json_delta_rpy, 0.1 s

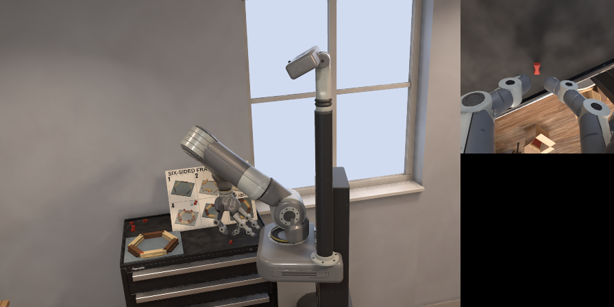R 328 -315 63, -3 1 -100, -97 23 3, 15, tips 0 -20 176, 30 124 157, 0 18 178, -30 122 160. Base. Camera 15 1476 1007, 15 -94 -30, -99 -13 -7

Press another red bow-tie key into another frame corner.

{"arm": {"rotation": {"roll": 0.1, "pitch": -0.2, "yaw": -0.5}}}
